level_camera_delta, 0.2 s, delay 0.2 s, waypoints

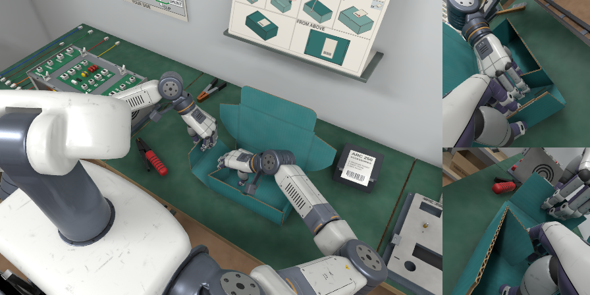R -12 887 619, -18 97 14, -80 -23 56, 50, tips 15 14 124, 21 79 125, 4 80 125, -13 80 122, -27 82 109. L -101 814 687, -4 100 2, -85 -5 53, 0, tips 15 -38 124, 21 -50 125, 4 -51 125, -12 -51 122, -28 -50 109. Base. Camera 913, -4 77 64, 100 5 0

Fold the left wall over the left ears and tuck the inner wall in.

R501511499499499501508t497492500i501500501m500500500r500500500l499500500 L545471473513500522500t503479491i499509496m501504498r500504498l501502499 B500499500
